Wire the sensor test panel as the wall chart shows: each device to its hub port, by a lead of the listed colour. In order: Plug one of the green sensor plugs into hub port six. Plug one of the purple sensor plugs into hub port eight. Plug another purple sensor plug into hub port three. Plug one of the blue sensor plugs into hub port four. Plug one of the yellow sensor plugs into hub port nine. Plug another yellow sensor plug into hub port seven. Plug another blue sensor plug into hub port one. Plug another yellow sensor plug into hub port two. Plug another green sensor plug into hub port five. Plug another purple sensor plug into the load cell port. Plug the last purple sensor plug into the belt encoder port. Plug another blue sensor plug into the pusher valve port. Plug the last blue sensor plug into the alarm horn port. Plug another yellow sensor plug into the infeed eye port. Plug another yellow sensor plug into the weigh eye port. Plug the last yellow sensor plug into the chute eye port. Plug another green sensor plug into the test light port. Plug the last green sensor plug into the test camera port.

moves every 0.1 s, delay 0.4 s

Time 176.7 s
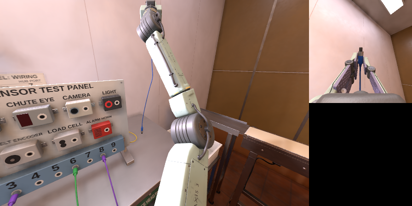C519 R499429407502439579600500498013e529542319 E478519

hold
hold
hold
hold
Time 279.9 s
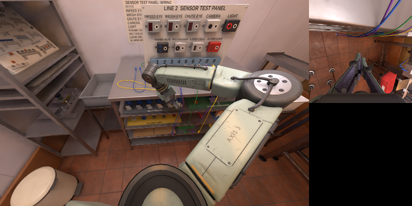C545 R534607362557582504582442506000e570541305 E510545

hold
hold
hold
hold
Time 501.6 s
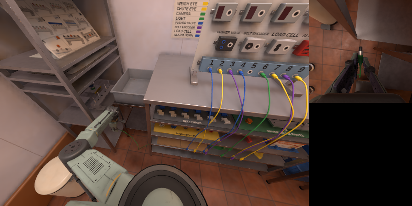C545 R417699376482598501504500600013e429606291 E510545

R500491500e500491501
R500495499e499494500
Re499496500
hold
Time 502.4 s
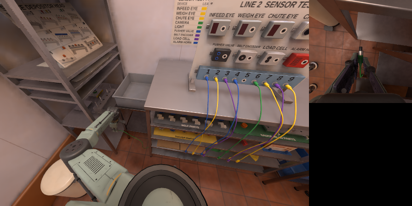C545 R417701376482598501504500600013e429606291 E510545

R500489500e501490500
R500487500e501487501
R500492500
hold
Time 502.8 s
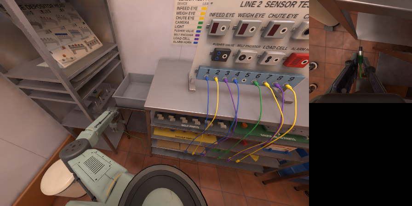C545 R417700376482598501504500600013e429606291 E510545

hold
hold
hold
hold
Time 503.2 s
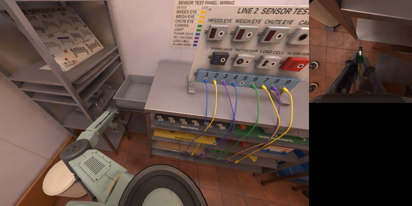C545 R417701376482598501504500600013e429607291 E510545

hold
hold
R501491499
R503481498500501500500
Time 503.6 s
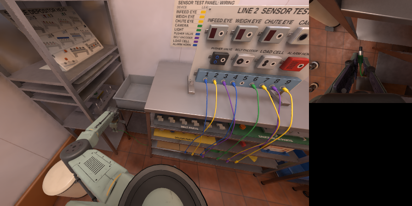C545 R417701376482598501504500600013e429607291 E510545

R504465496500502500500
R506455494499503500500e487475488
R506449493499504500500e487472488
R507449493499504499500e488470487
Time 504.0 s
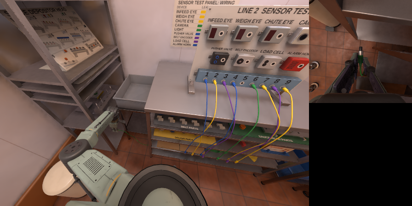C545 R417699375482598501504500600013e429606291 E510545

R507449493500504499500
R507448493499504500500
R508448494499504500500e494473491
R508448493499504499500e495472492
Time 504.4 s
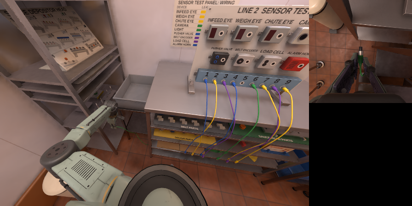C545 R420680373482598502509500600013e424597286 E510545

R508449492499504499500
R508449492499504499500
R511449492500506500500e498471492
R514449490500507500500
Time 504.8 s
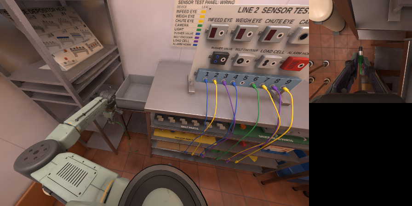C545 R423658370482598503515500599013e420586280 E510545

R518451488499509500500
R520454488499510499500
R523455486499512499500e500476488
R525457485500513500500
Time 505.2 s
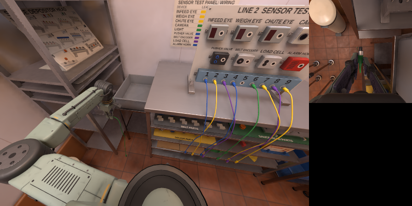C545 R427637367482598504522500597013e418575276 E510545

R528457484500514500500
R529459484499514499500
R531461484499514499500e503481494
R533463484499515499500e504481496
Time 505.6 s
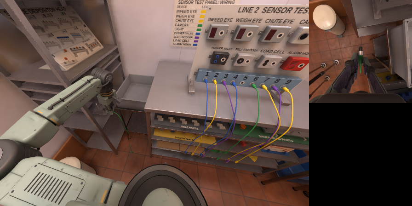C545 R437616360483598507539500592013e418562270 E510545

R535466484499516500500e504483498
R537470486499515499500e504487502
R540473487500515499500e505488506
R542476488500515499500e505489509
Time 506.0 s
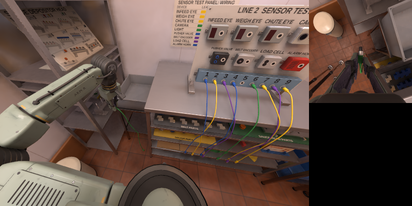C545 R448602354485598510555500584013e419557268 E510545

R544480488500515500500e506489513
R545484489499515500500e507490517
R546487490499515499500e509491520
R547488492499515499500e510490522
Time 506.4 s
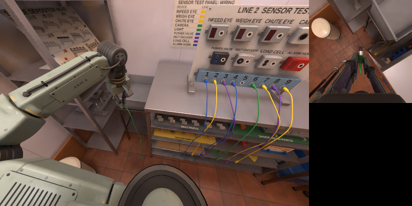C545 R466588348488598513573500568013e421550269 E510545

R547490492500514499500e511490523
R546491492500514499500e513489525
R546491491500514499500e515489526
R546490491500513499500e517489527
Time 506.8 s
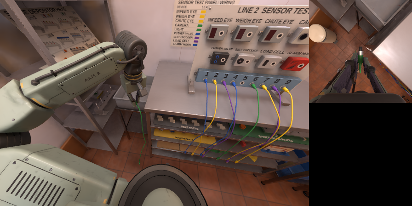C545 R482583344490598515585501553013e423546274 E510545

R547491491500513499500e520487527
R545492492499512499500
R544493492499511500500
R544493492500510500500e525494533
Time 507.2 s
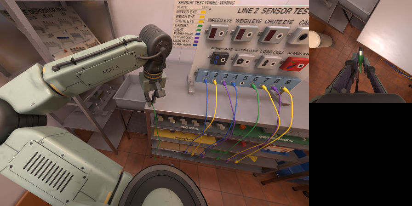C545 R501579340493598517594500535013e429541284 E510545

R545494491500510499500e527500537
R545495492500509499500e529498534
R544496492500508499500e532495530
R544496491500508500500e535500533
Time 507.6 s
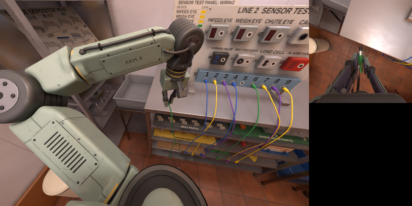C545 R520576336496598517598501519013e438536295 E510545

R544496491500507499500e537499530
R542497492500506499500e538501528
R543497492500505499500e541503528
R543498492500504500500e541500523
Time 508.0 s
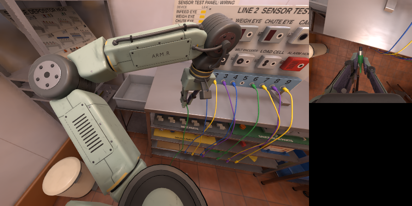C545 R538574333498599517600501507013e450534309 E510545

R543498492500504500500e542497519
R541498491501504499500e543504519
R542499491500505499500e543504517
R542500493500504499500
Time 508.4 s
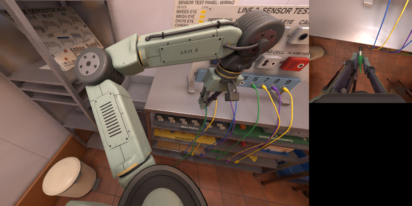C545 R556572329500599517600500499013e466534322 E510545

R543498492500504500500
R542498492500504499500
R540498493500504499500e542506507
R539498493501504499500e542510507
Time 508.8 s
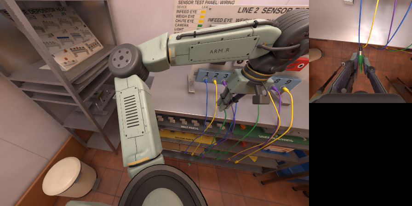C545 R574572326501599517600501493013e484535329 E510545

R536500495501503499500
R533500496500503500500
R528499498
R526499498500502499500
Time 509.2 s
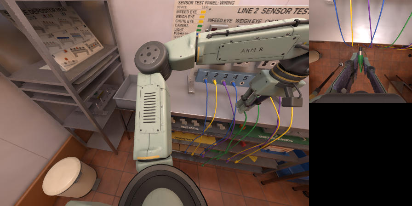C545 R591571323502599517599500487013e502534332 E510545

R525500499
R523500499501502499500
R517500500
R511500500
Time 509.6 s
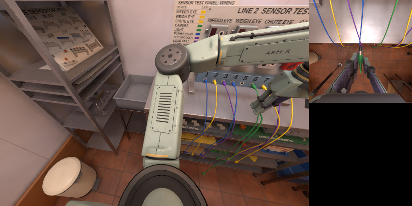C545 R604571321502599516599501484013e517535332 E510545

R506500500
hold
hold
hold
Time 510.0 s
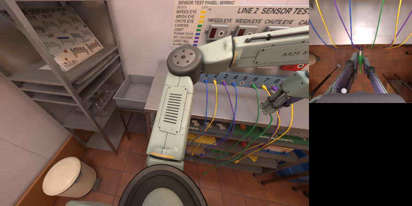C545 R612571321503598517598500482013e525536330 E510545

hold
hold
R500499499
Re499497498
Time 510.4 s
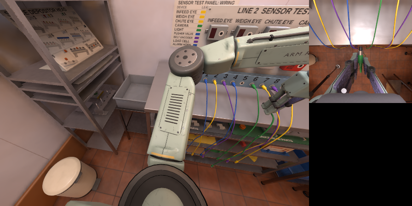C545 R613571321503598517598500482013e527536330 E510545

hold
hold
hold
hold
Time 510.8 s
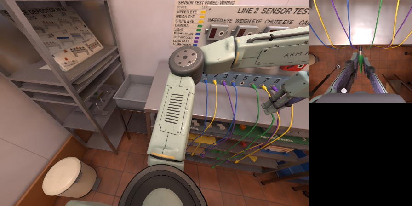C545 R613571321503598517598500482013e527535330 E510545

hold
hold
hold
hold
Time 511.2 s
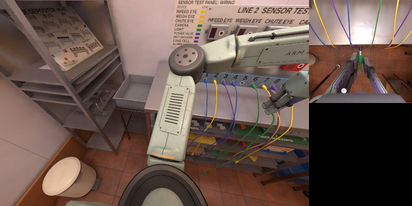C545 R613571321503598517598500482013e526535329 E510545

hold
hold
hold
R501502504
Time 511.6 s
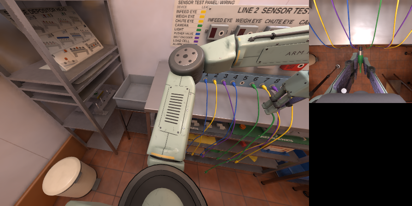C545 R613571321503598517598500482013e526535329 E510545

R503503510
R505505519
R507507524
R508508528
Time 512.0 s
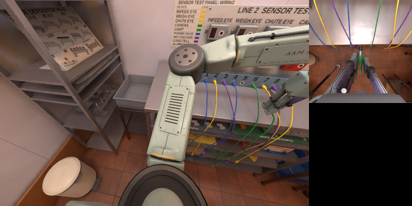C545 R613571321503598517598500482013e526535329 E510545

R508508528500500500500e504504501
R508508529
R508507528
R508508527
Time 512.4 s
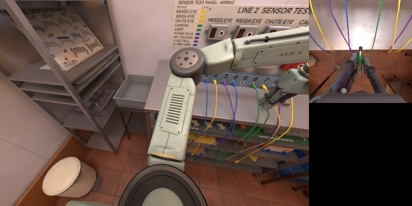C545 R616573329503599517598500482013e527537330 E510545

R508508527
R507507527
R507504527
R506502526e508502498
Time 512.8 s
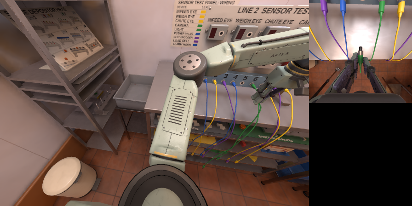C545 R619577341503599517598500482013e530540331 E510545

R505501525e508501497
R503500518e506501498
R502500511e504501499
R501500506
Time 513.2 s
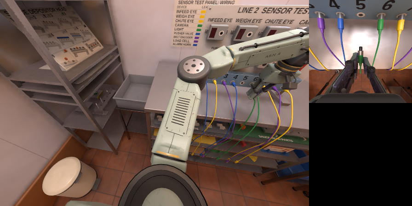C545 R622579352503599517598500482013e533543331 E510545

R501500503
hold
hold
hold
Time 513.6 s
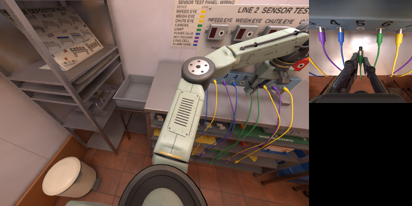C545 R623579359503599517598500482013e536544330 E510545

hold
hold
hold
hold
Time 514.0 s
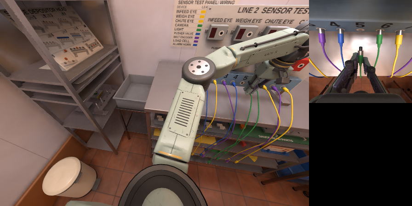C545 R624579359503598517598500482013e537544330 E510545

hold
hold
hold
hold
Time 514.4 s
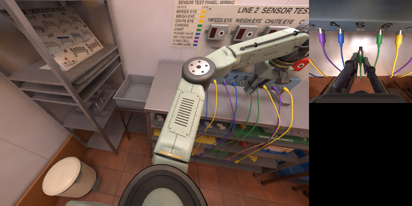C545 R624579359503598517598500482013e537544330 E510545

hold
hold
hold
hold
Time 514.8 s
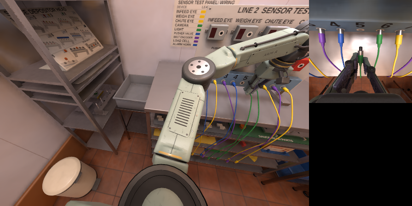C545 R623579359503598517598500482013e537544330 E510545

hold
hold
R501500505
R501499510
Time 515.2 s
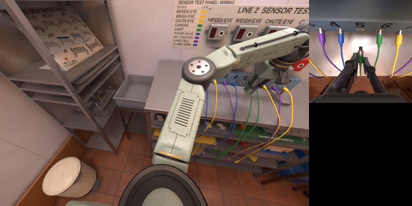C545 R623579359503598517598500482013e537544330 E510545

R502500517
R503500521500501500500
R503500520
R503499515500500500500
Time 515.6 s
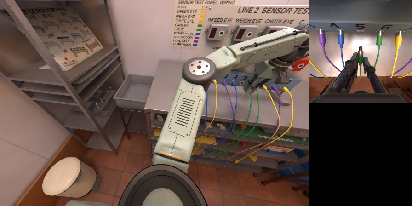C545 R624579360503599517598500482013e537544330 E510545

R502499512
R502500510
R502500510
R502500511
